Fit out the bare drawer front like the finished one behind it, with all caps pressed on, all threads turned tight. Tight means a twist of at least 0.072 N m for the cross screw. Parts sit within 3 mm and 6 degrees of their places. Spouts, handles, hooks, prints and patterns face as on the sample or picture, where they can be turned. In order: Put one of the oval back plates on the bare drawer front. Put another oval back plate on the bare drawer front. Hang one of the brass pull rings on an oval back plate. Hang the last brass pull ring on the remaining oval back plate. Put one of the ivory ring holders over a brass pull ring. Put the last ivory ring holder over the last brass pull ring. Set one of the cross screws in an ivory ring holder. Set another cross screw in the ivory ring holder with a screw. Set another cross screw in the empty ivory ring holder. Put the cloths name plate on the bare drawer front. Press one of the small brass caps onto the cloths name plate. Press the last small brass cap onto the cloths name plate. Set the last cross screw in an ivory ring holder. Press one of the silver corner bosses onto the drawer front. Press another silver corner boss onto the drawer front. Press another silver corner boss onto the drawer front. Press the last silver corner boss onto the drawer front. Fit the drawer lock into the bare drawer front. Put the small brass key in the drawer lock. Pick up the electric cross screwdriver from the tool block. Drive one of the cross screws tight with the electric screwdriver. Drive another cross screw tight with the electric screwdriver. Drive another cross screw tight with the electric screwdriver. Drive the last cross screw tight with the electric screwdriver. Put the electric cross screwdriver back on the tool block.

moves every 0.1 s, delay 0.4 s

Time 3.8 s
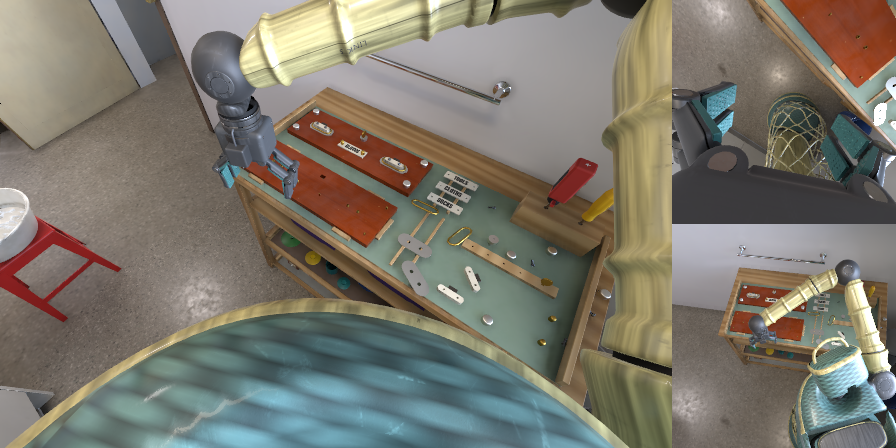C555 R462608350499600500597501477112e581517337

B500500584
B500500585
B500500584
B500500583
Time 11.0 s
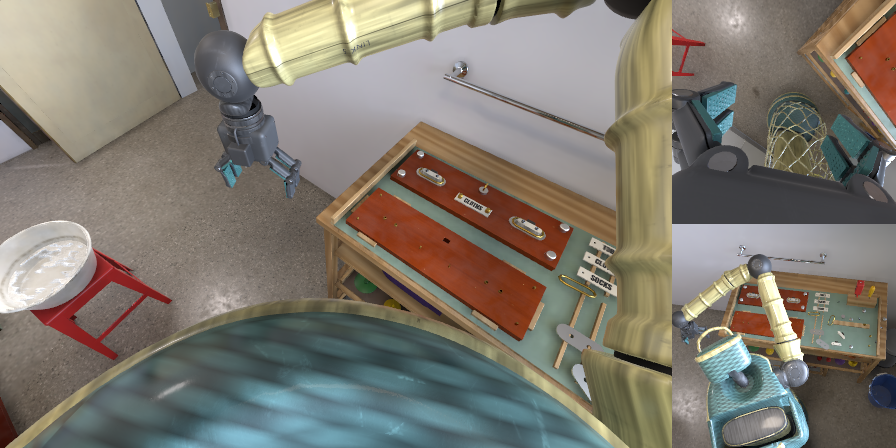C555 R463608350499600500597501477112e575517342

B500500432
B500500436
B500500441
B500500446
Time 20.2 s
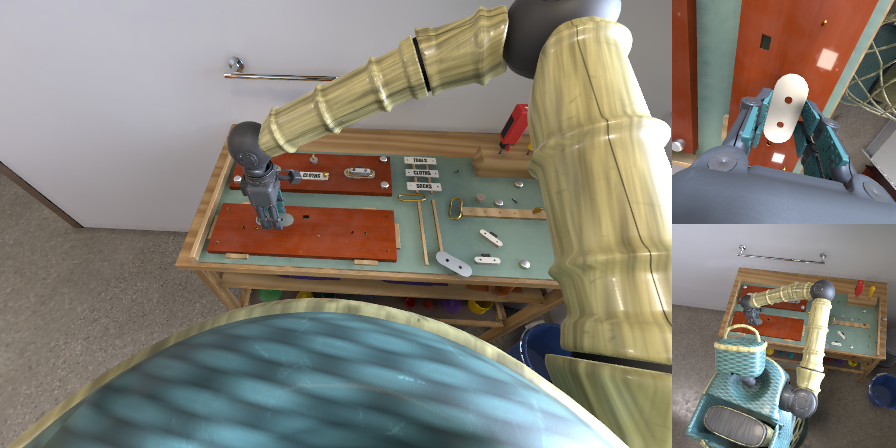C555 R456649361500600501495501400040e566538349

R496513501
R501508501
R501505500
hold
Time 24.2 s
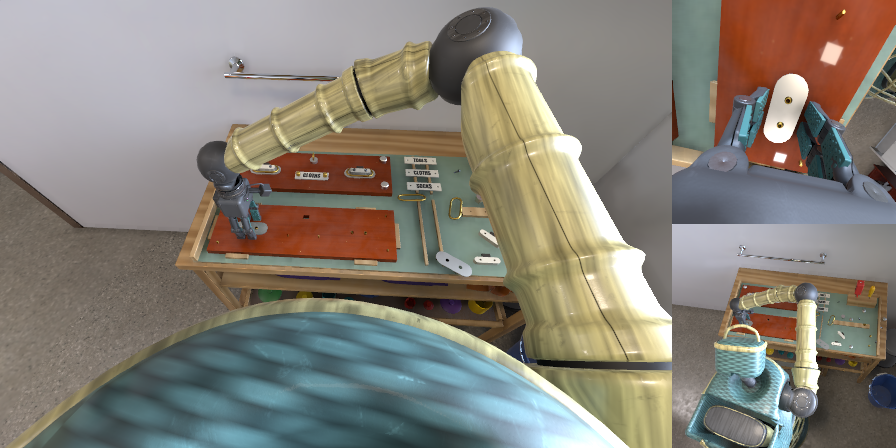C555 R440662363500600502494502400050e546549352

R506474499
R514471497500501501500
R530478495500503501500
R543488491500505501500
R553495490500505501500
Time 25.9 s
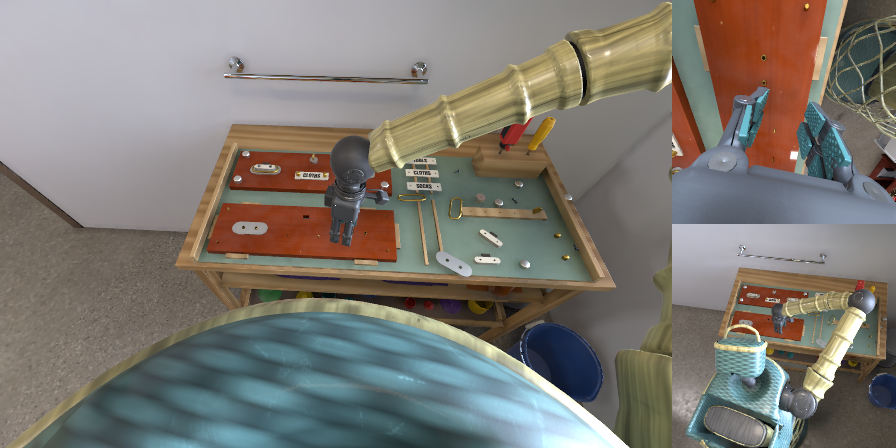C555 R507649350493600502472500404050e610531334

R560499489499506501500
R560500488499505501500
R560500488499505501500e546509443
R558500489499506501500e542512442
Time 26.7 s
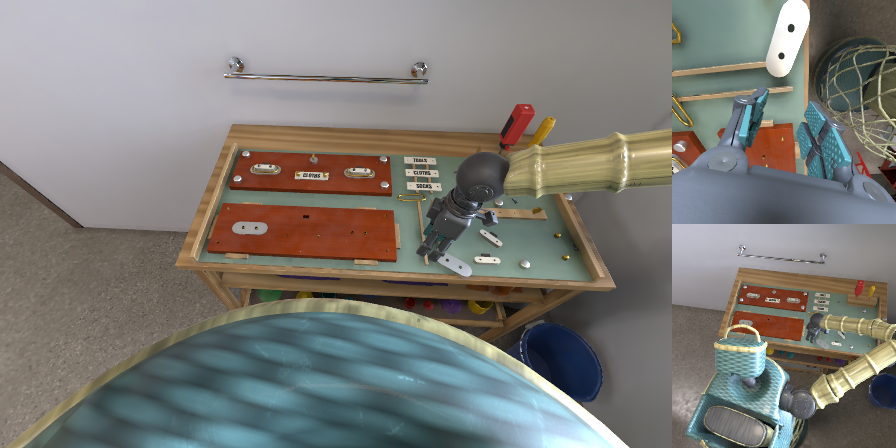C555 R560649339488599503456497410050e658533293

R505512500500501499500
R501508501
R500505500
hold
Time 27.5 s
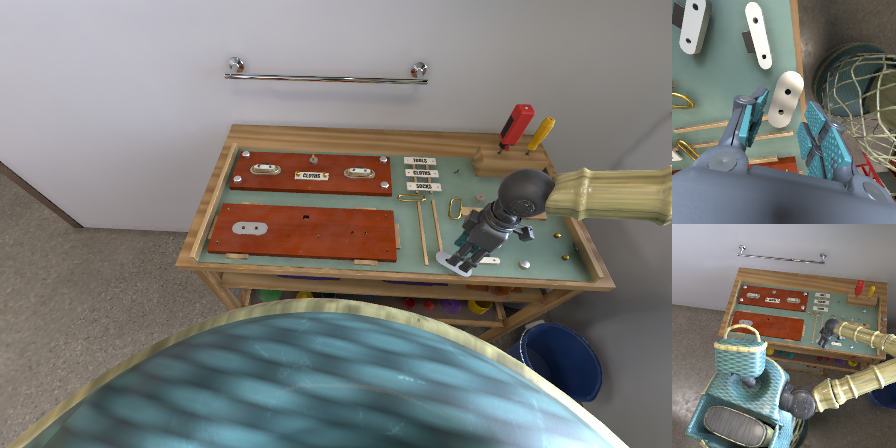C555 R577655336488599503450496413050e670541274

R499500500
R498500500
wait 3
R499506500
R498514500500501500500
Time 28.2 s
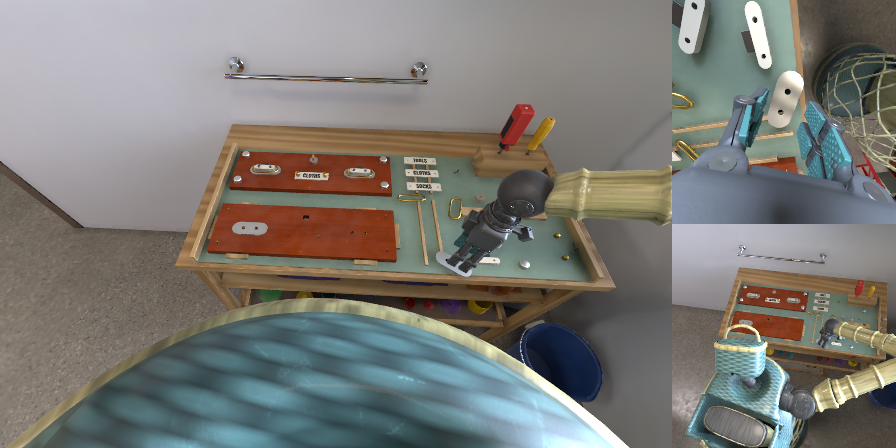C555 R577655336488599503450496413050e670541274

R497519500
R497521500500501499500
R498515500
R498508500
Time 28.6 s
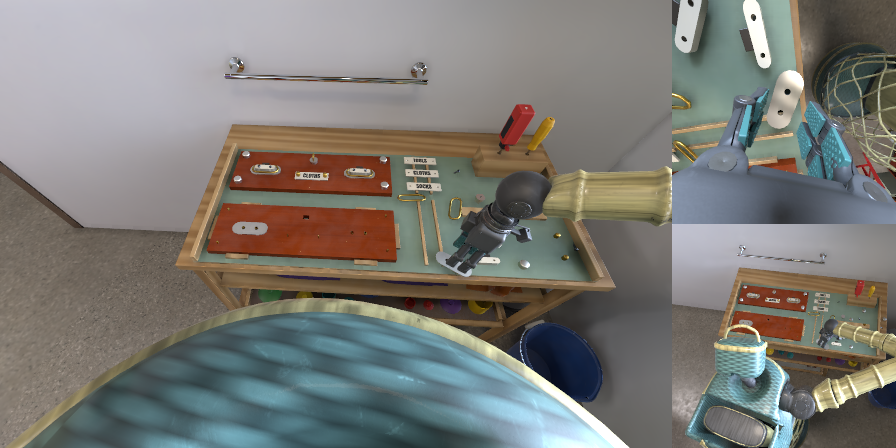C555 R576657337488599503450496413050e670541275

hold
hold
R500500500501500500460
R500500500501500500460
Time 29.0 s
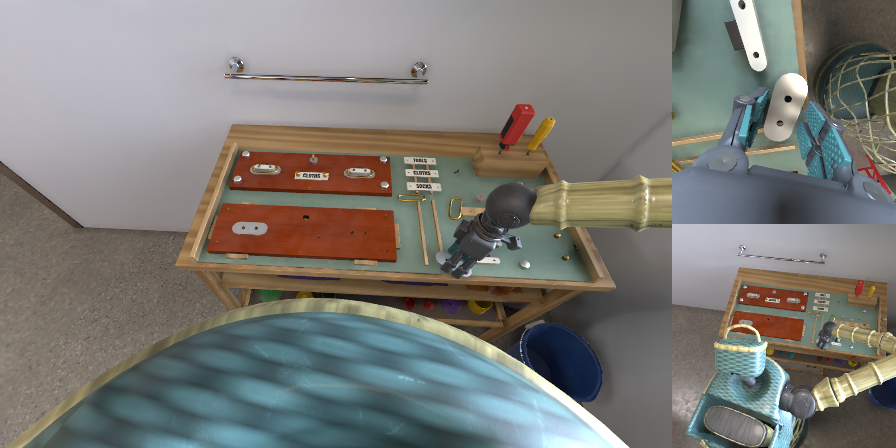C555 R575665336489599503449496414050e668544280

R500499499500500500460
R500499500500500500490
R499500500500500500490
R499500500500500500490
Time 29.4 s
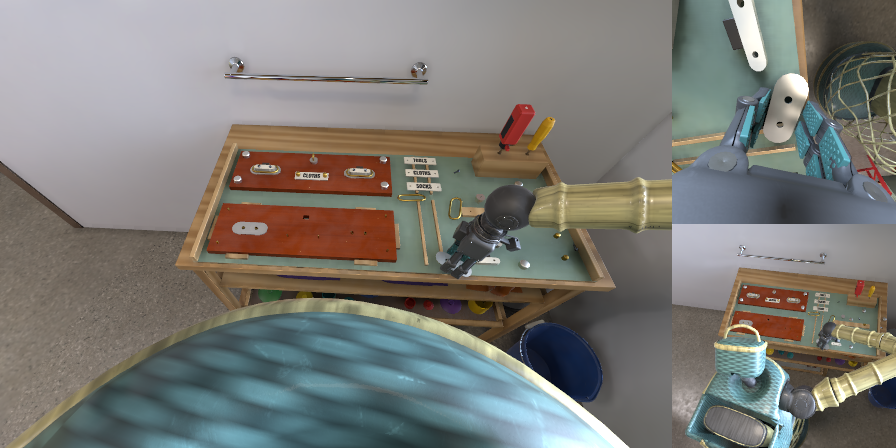C555 R575665337489599503449497414039e668544280

hold
hold
hold
hold
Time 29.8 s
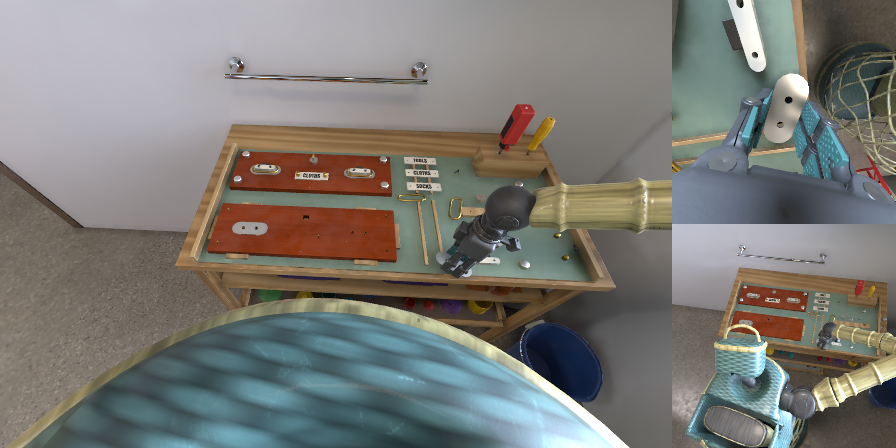C555 R575665336488599504449497414040e668545280

R500492500
R499483500
R495472501e501489492
R489465504500498499500e498485497
R478470508500495499500e486481515
R465481513500492498500e476482535
R453491517500490497500
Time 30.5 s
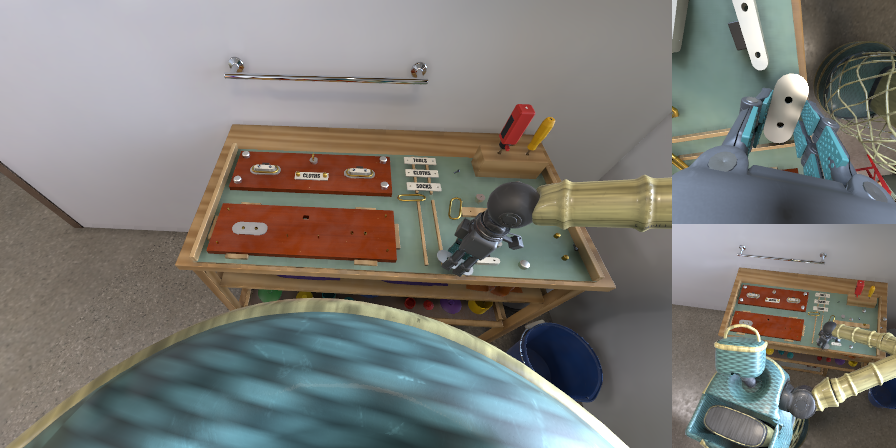C555 R575662336488599504449497414040e669543279

R446497520500488497500
R443500521501487498500
R443500520501487498500
R443500520501487498500
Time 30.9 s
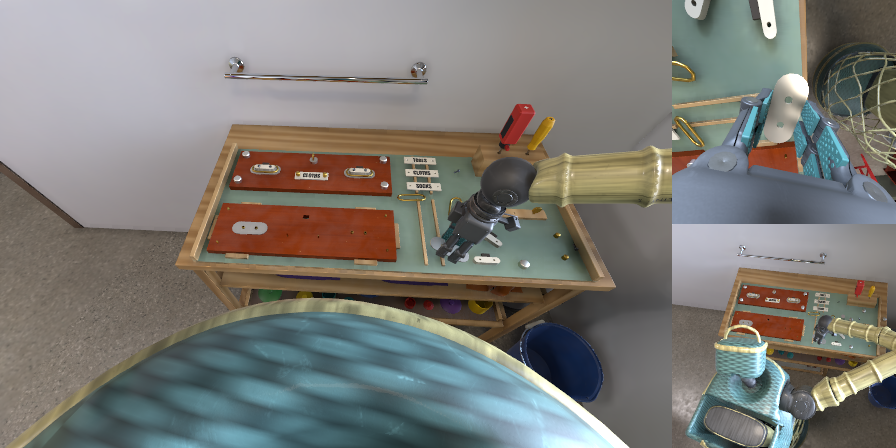C555 R566650340490599503455498411040e663535285

R444500521501488498500e448500545
R447501519500489498500e451504539
R454503516500489498500e455506533
R467511512501492499500
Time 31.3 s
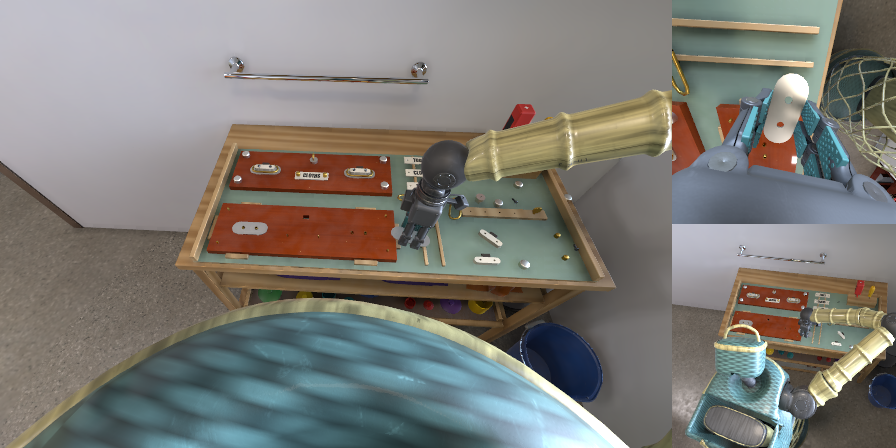C555 R542649348494600502473500404040e642530311

R480519507501496500500
R492518503500498500500
R499513501
R500508500
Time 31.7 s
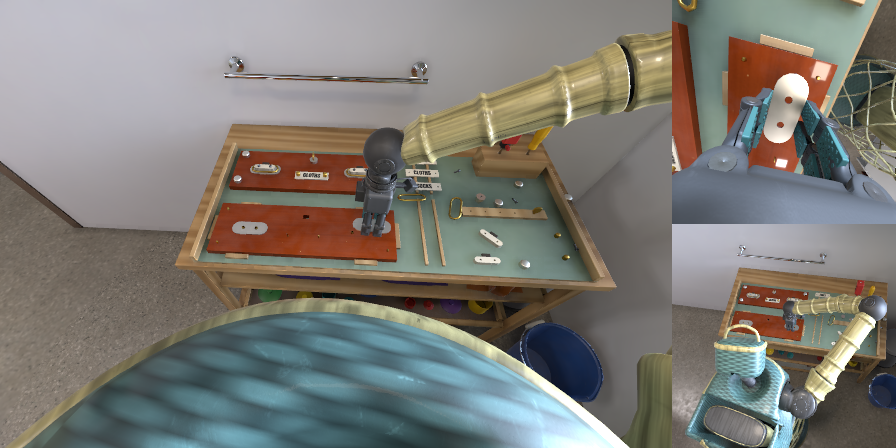C555 R520650356498600501490501400040e620531328

R500504500
R500502500
hold
hold
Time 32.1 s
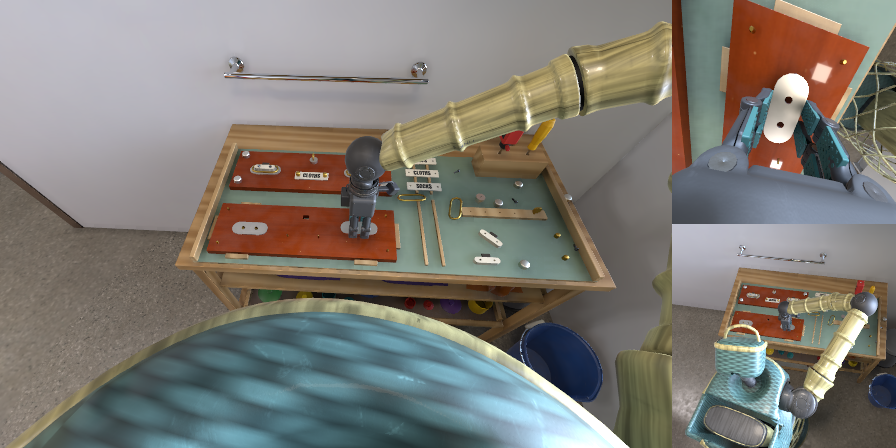C555 R514657359499600501494501400040e614536334

hold
hold
hold
hold
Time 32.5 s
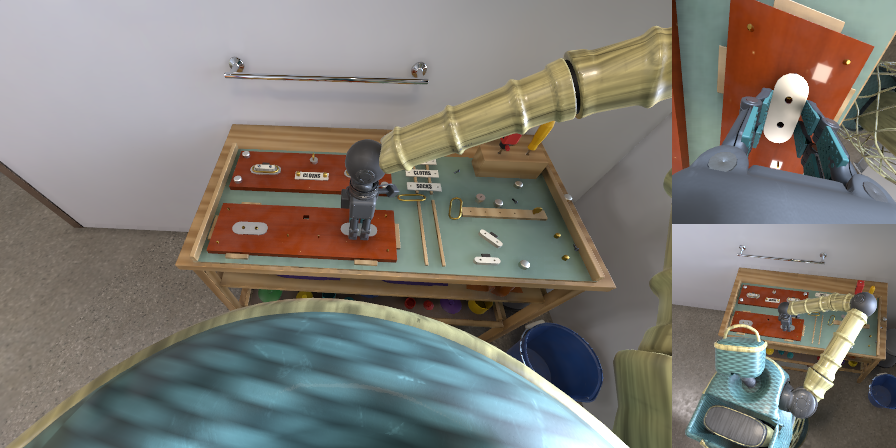C555 R514658359499600501494501400040e614536334

R501500499
hold
hold
R499499500
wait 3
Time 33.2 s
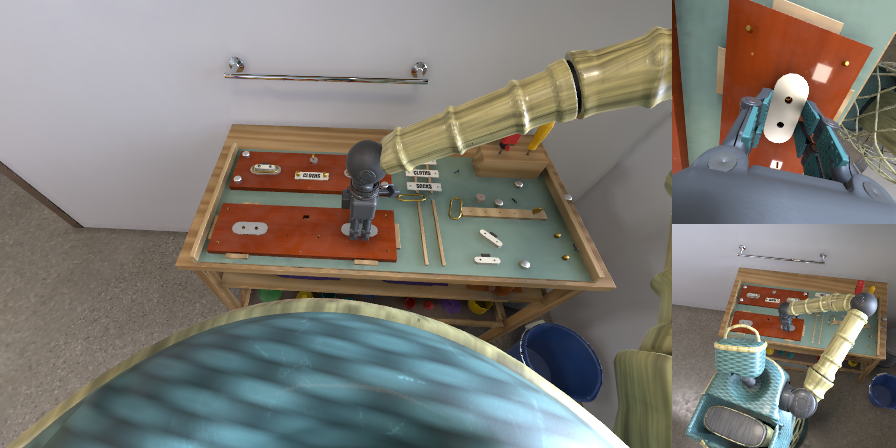C555 R514658358499600501494501400040e614536334

hold
R500501500
R500503500501500500500
R499504499
R499505499
R499505500
R500505500
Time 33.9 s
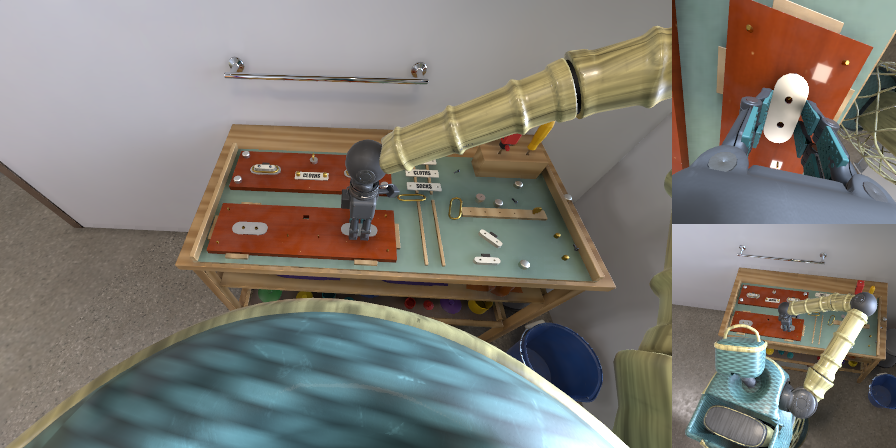C555 R514658359499600501494501400040e614537334

R500505500
R500500500
hold
hold
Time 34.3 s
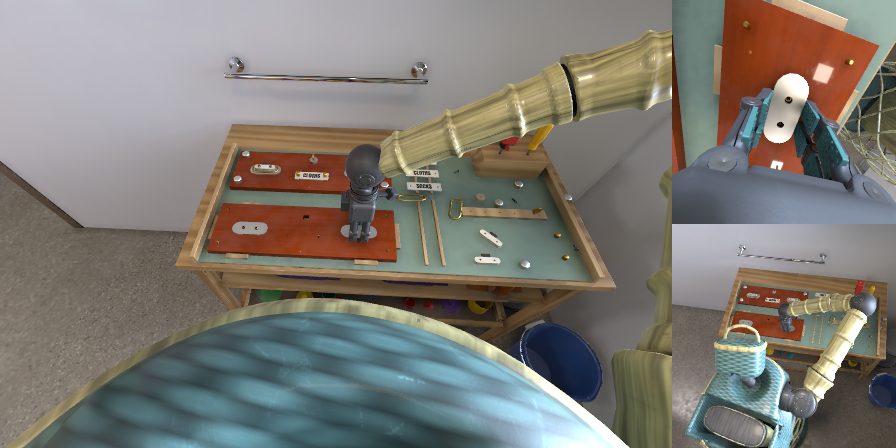C555 R514661358499600502494502400040e613538335

hold
hold
hold
hold
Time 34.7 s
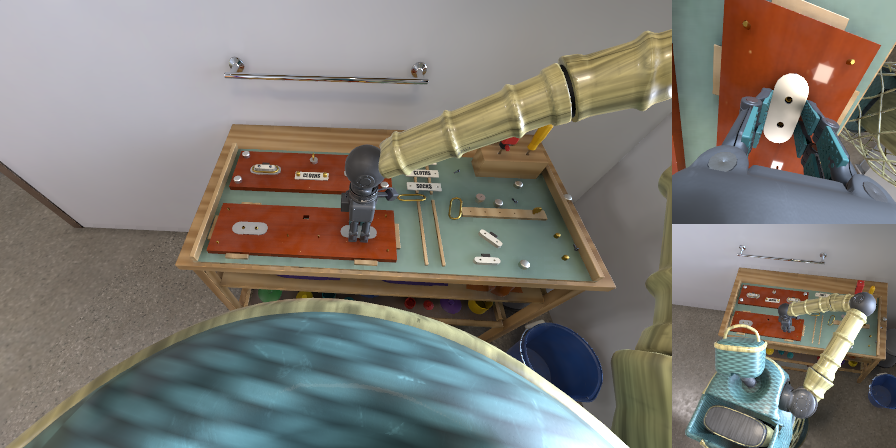C555 R514661358499600502494502400040e613538335

R501500500
hold
R501501500
R501500500
R500500501
hold
R499499500
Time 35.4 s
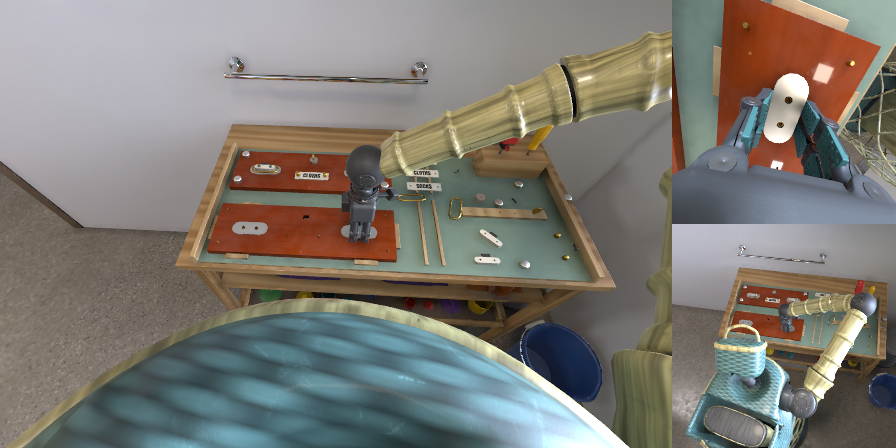C555 R514661358499600502494502400040e613538335

R499499500500499500500
hold
R499500499
R500500499
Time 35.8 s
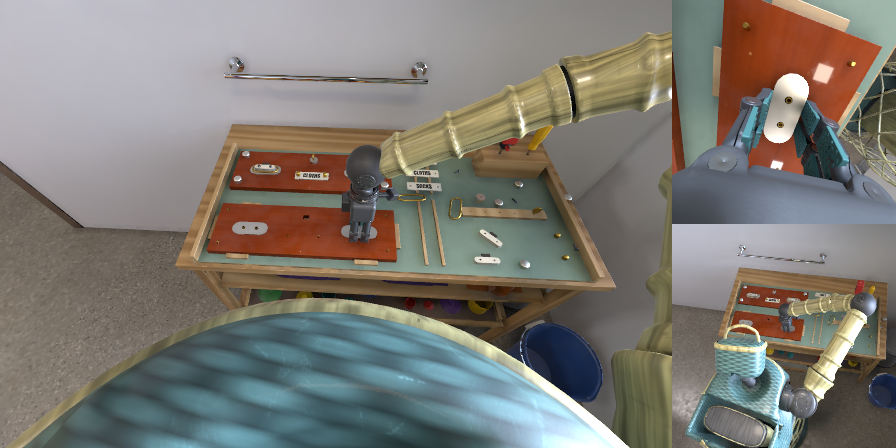C555 R514661359499600502494502400040e613538335

hold
R501499499
hold
R500500500
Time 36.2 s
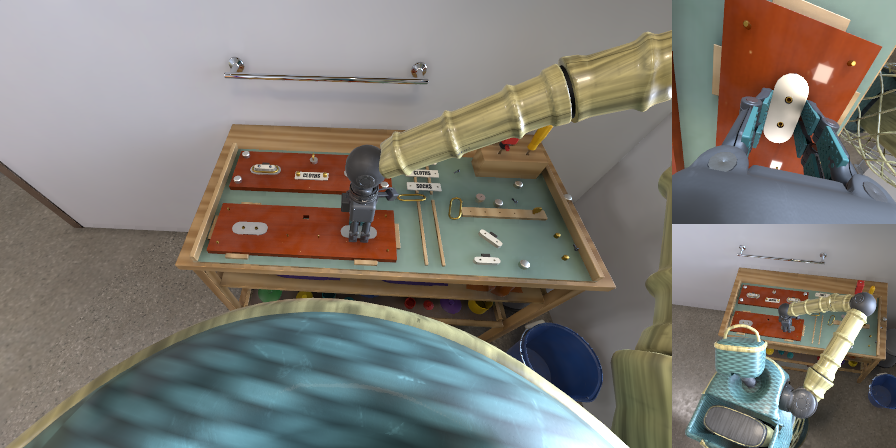C555 R514661358499600502495502400040e613538335

R500501501
R500503501
R500504500
R500505500
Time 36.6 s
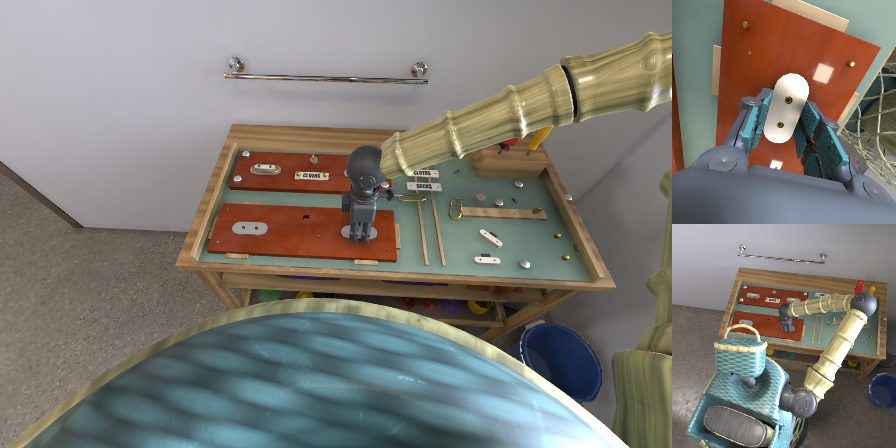C555 R515661358498600502495502400040e614538335

R500506500
R500500500
hold
hold
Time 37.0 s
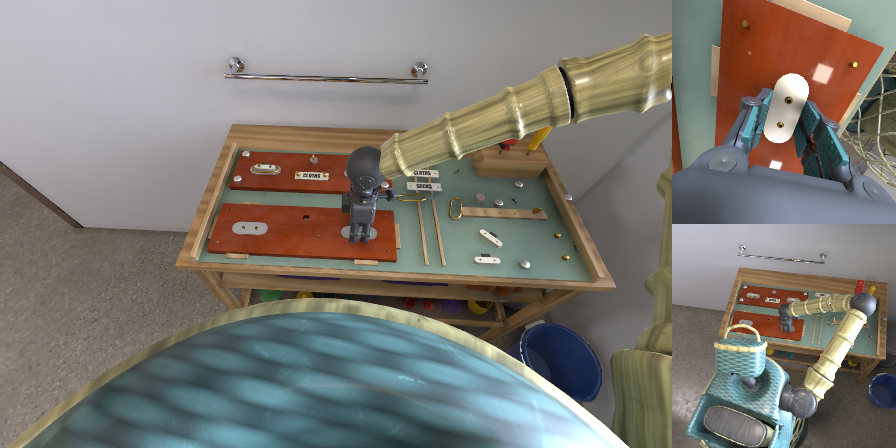C555 R514662359499600501495501400040e613538335

hold
hold
hold
R500500499500500500510
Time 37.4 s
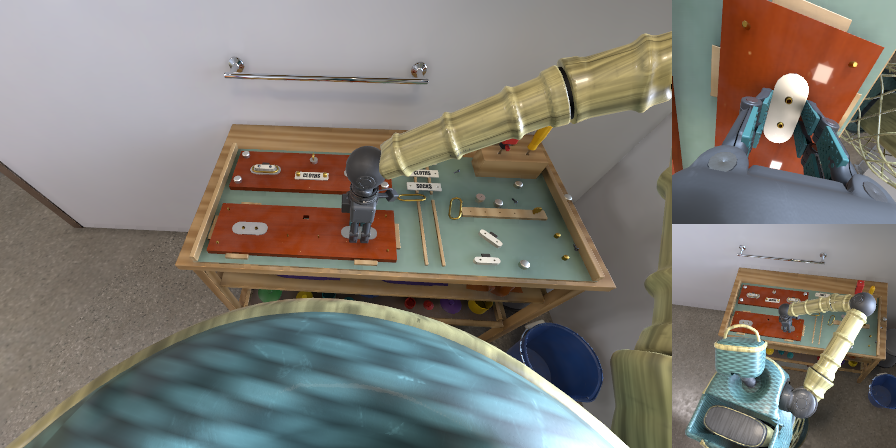C555 R514662359499600502495502400040e613538335

hold
hold
hold
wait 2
R499492500
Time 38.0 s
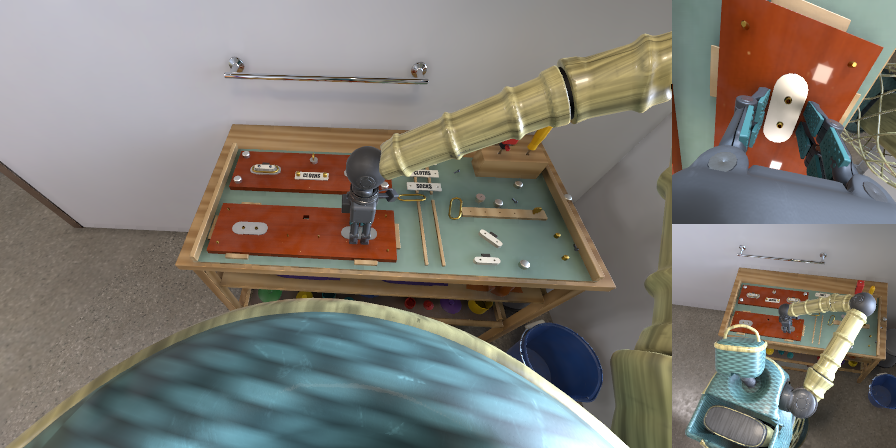C555 R515662358499600502495501400050e613538335

R500483501500500500496
R505474502500498500500
R511470505500494500500
R523477511500487500500
R535489516499481500500
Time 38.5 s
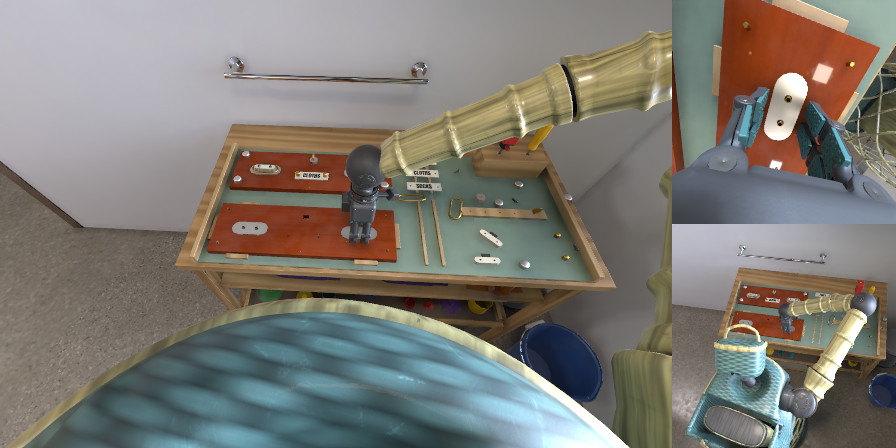C555 R515658359499600502495502400047e614536334

R546497522499475500500
R553500525499471500500
R556501525500470499500
R556501525500470499500
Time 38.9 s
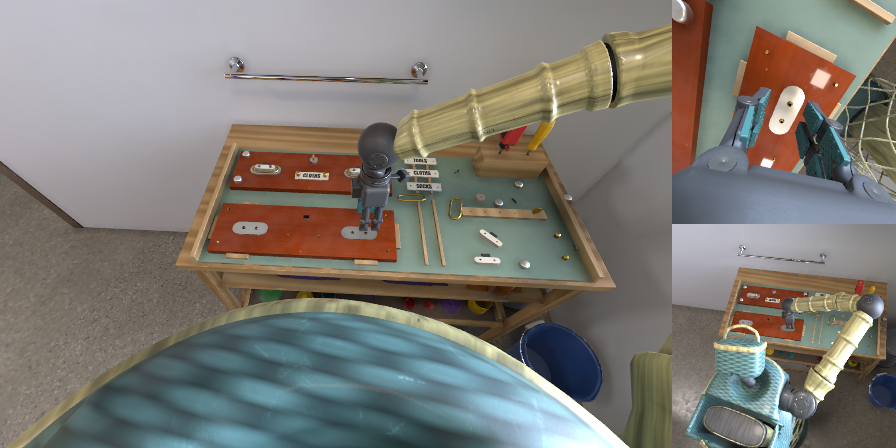C555 R522649362499600502509502400046e620531329

R555500526500469500500
R555500526500469500500e528514478
R555500525500469500500e524513480
R555500525500469499500e521513482
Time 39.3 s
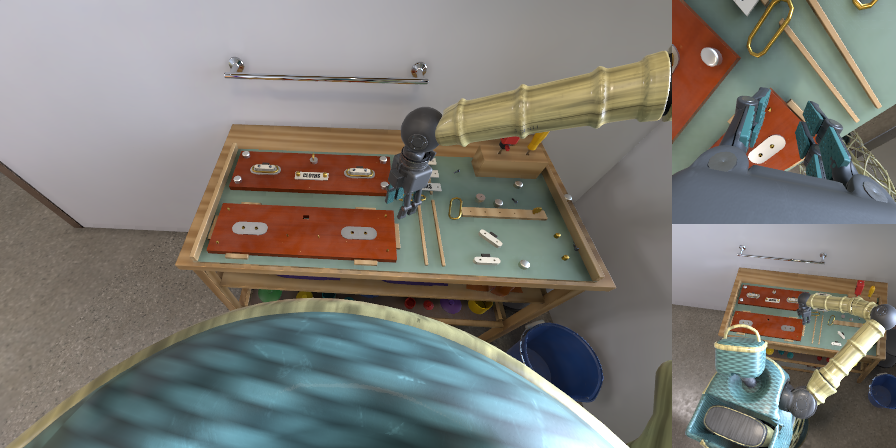C555 R545649372499600501550501413046e635535319

R551500524500472499500
R545502521500475500500
R532508515500481500500
R520515509500488499500
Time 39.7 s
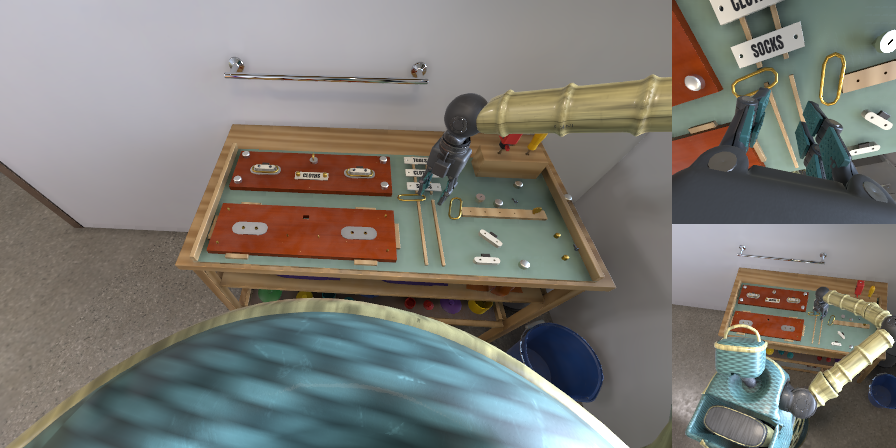C555 R569649384498600499583501445046e647540309

R509516505501494499500
R502513502
R500508500
R499504499
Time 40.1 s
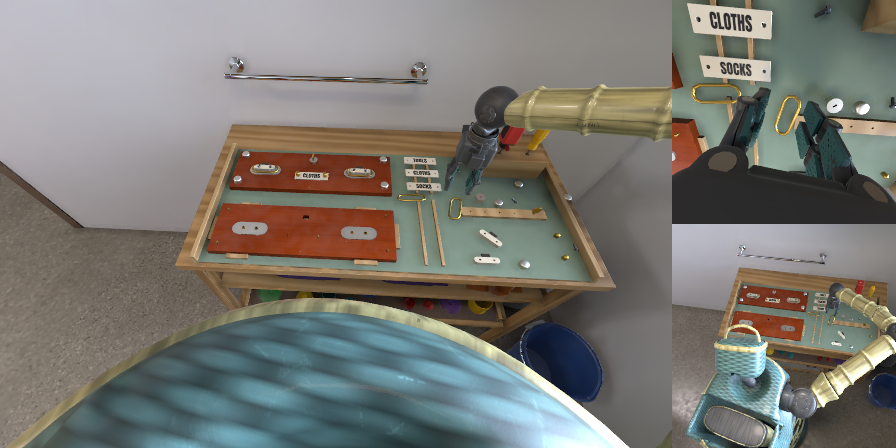C555 R587652392498600499597501475046e653546304

R499502500
R499500500
hold
hold
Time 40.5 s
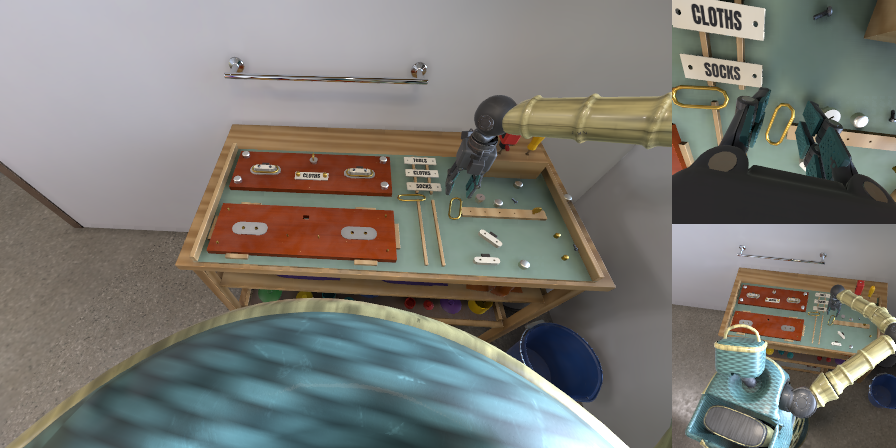C555 R589657392499600499598501478046e654549305

R499502499499501495500
R498505497498503490500
R496507495497505484500
R496509494497506480500
R497511495498505482500
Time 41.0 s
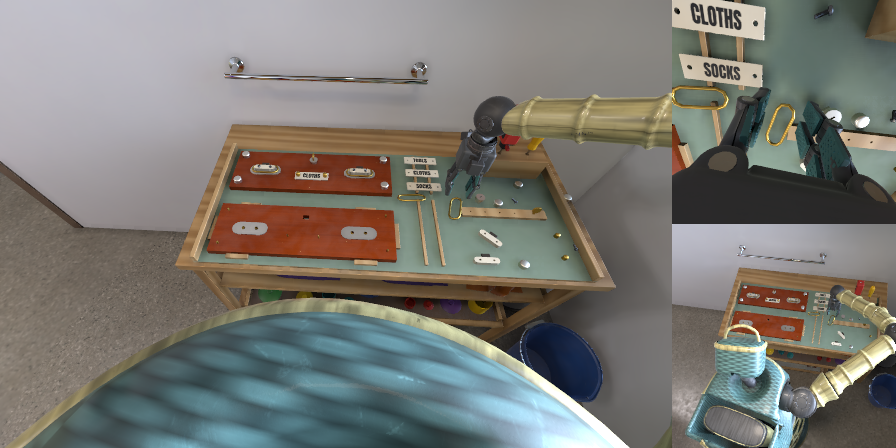C555 R589657392500600499597500478046e653549305

R499511496499503488500
R502509498499501494500
R502506499
R500503499
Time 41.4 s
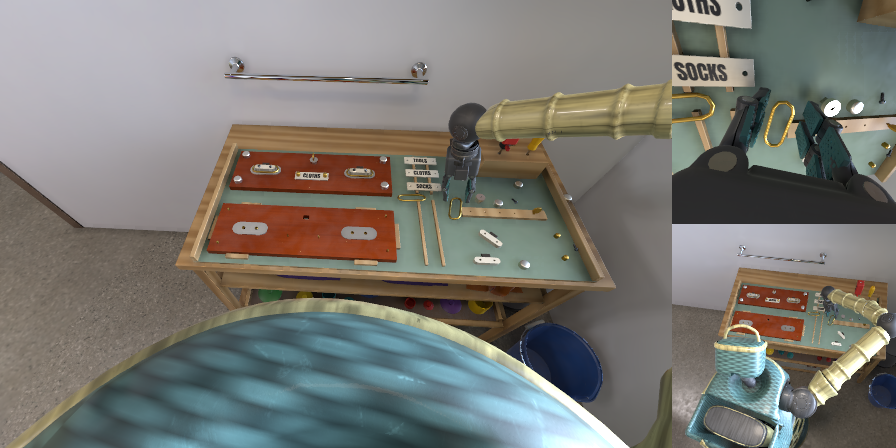C555 R587661390523597494593476471046e644544314

R500502499500500500460
R500502499500500500460
R500502500500500500460
R500502500500500500490
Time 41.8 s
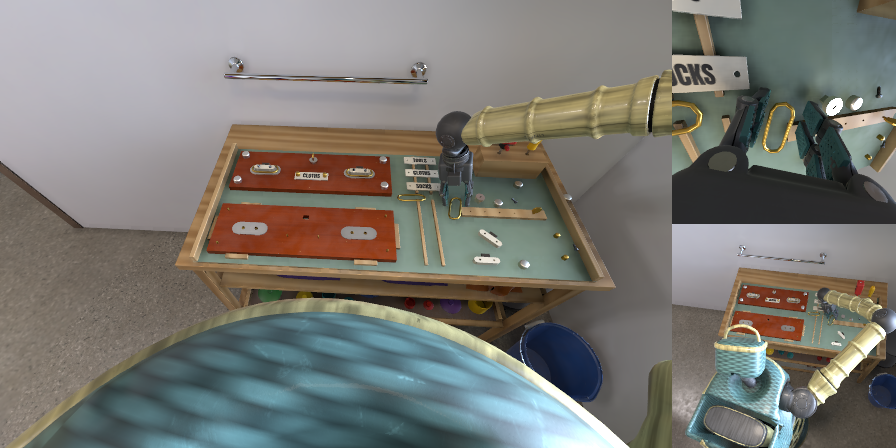C555 R588664389531595493590469470046e638544319

hold
R499500500501500500494
hold
hold
